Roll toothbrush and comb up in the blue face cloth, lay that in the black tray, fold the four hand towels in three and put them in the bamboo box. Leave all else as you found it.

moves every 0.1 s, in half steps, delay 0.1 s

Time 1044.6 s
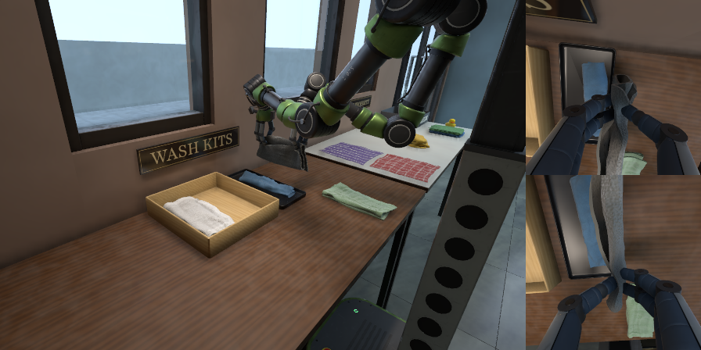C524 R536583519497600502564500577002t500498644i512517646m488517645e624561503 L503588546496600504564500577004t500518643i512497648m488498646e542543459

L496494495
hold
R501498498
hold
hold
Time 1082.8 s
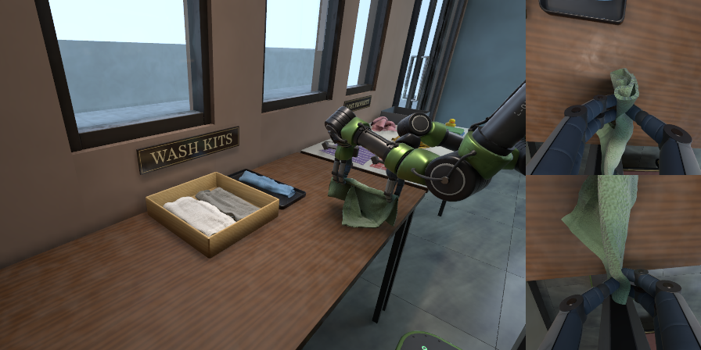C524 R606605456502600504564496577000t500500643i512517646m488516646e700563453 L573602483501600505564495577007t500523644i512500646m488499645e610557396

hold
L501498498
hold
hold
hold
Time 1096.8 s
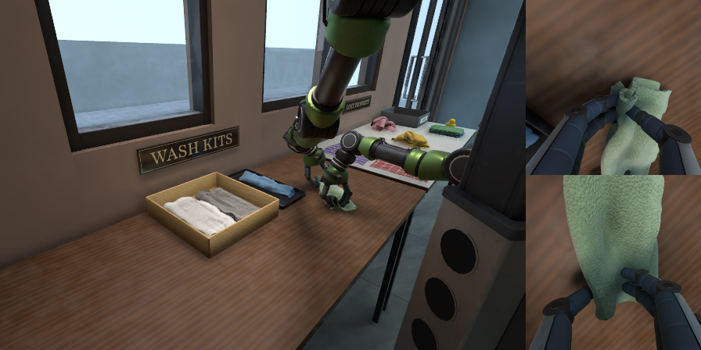C524 R573627486519598505597481512020t500482645i512518647m488519647e634559419 L561626527517598504597483516006t500523644i512500646m488501644e539540442

R502504497501500491500t500505500
R500504496501500491500t500505500i500494500m500494500
R500506496501500491500t500505500i500495500m500495500
R501506498501500491500t500505500i500494500m500494500
R502506497501500491500t500506500i500493499m500497499
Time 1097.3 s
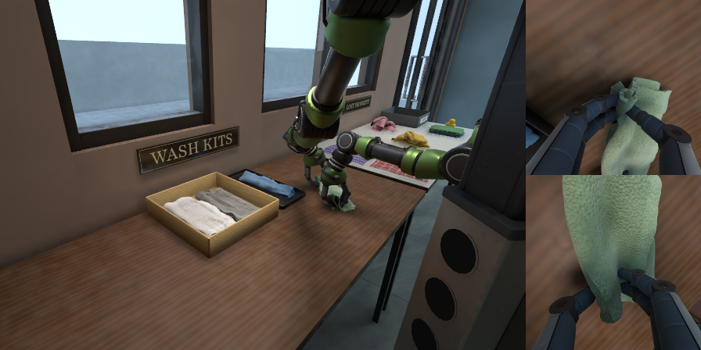C524 R573627486525597505596474512009t500488646i512514648m488515648e632558420 L561626527517598504597483515006t500523644i512500646m488501644e539540442

R502504497t500502499i500496498m500496498
R502506497500500496500t500513494i500487495m500487495
Rt500523487i500479490m500478491
Rt500529482i500474487m500473487
Rt500527483
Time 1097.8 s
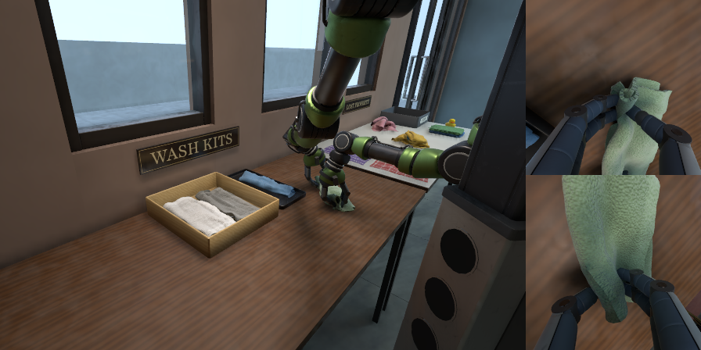C524 R573627486529596506595471512004t500491644i512512647m488513647e631558420 L561626527517598504597483515006t500523644i512500646m488501644e539540442

hold
Rt500526484m500474488
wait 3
R501500498 L502496497
R504496498501500503500 L502492497
R504490498500500504500 L504486498
R504484498 L505480499501500503500
R505478499500498504500 L507476497
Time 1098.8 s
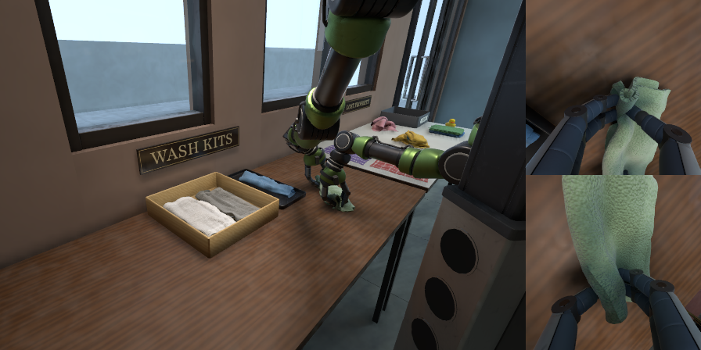C524 R574626486528596506595472512003t500492644i512512647m488513647e631558420 L561625527517598504597483515006t500523644i512500646m488501644e539541441

R505474499499498506500 L507474497501500503500
R505474499500498507500 L507474497499500502500
R505472499500500507500 L508472498499500502500
R505472499499500506500 L508474498500500504500
R504472500499500506500 L508474498
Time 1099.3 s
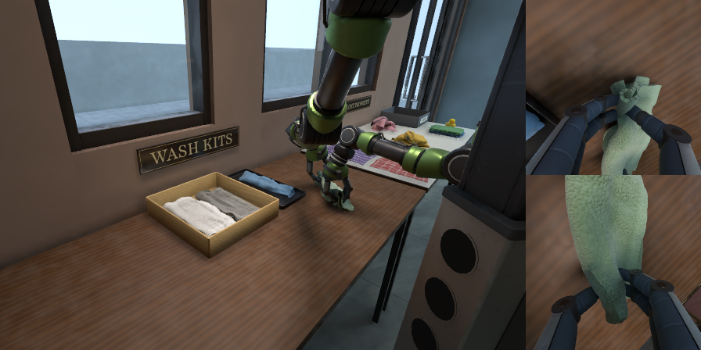C524 R574621486523597506596476512003t500492644i512512647m488512647e634559418 L562619527515599504598485516006t500523644i512500646m488501644e540543438

R504472500499498506500 L508474498
R505474499499498506500 L508472498499502502500
R504474498 L508474498
R504478498500500504500 L507478497501500503500
R504480498500500504500 L504482498501500503500
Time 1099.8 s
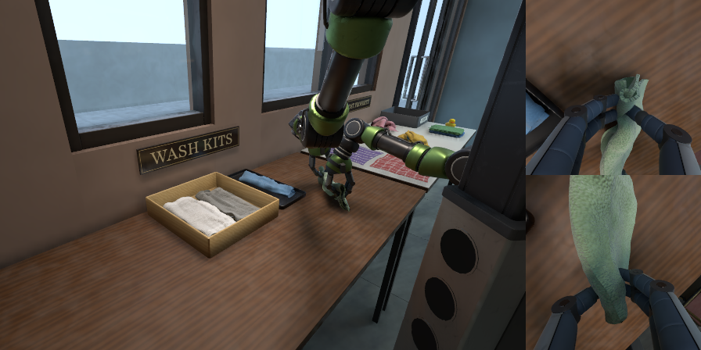C524 R575615486519598505597481513003t500492644i512512647m488512647e635560418 L564614527513599504598487515006t500523644i512500646m488501644e541545436

R504486498 L504486498
R503490499
hold
hold
hold
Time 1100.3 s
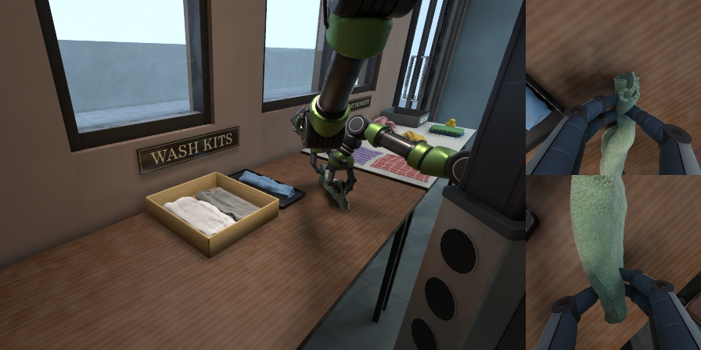C524 R576613487517598505598483513003t500491644i512512647m488512647e636560417 L564612527512599504598488516006t500523644i512500646m488500644e542545436

hold
R501494498 L503492499
R504488498501500503500 L505486499
R507480500500498504500 L507476500501500503500
R510474499499498506500 L508472498500500504500
R512468500499500506500 L513466498501502505500
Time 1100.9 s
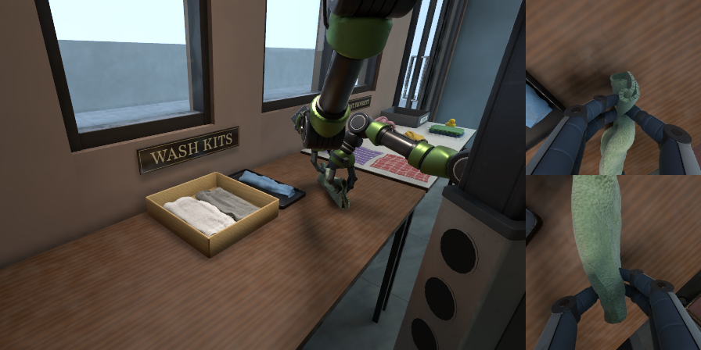C524 R576611487515599505598484514003t500491644i512512647m488512647e636560417 L565610527511599504598488516006t500523644i512500646m488500644e542545436

R513464501500500507500 L514462499500502504500
R514462499500500507500 L514460499501502505500
R514462499 L513458501
R514462499499500506500 L513460498501500505500
R513462501499498506500 L514458499500500504500
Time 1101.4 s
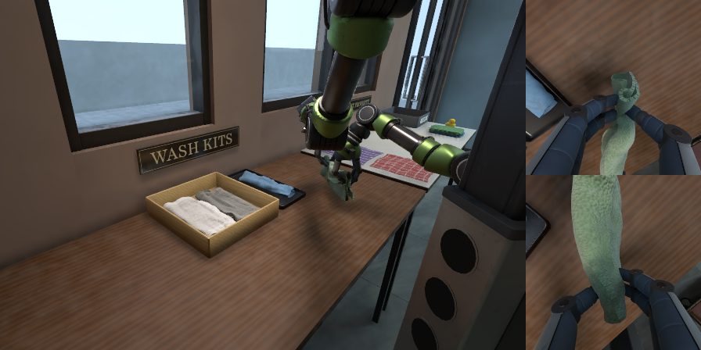C524 R579603487511599504598489514003t500491644i512511647m488512647e638560416 L568602527508600504599492515006t500523644i512500646m488500644e544545435

R513462501499498506500 L514458499499500506500
R512462500500498507500 L513458501
R513462498500500507500 L513460501501500505500
R513462501500500507500 L514460499501502505500
R513462501499500506500 L514460499501502505500
